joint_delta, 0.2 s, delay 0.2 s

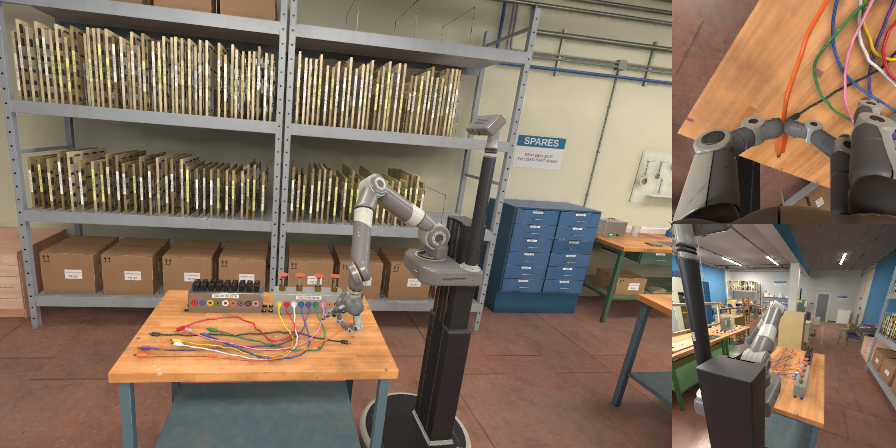R joints 0 53 40 111 130 -56 -29, 497 219 126, 7 -19 -98, 59 -78 19, 0, tips 0 -13 159, 30 104 173, 0 9 161, -30 95 176. Torso joints 979. Base. Camera 830 1587 925, -18 -95 -24, -98 16 8

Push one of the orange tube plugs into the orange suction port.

R549470492583356544411500t500516489i500504497m500475482r500500500 B500500500
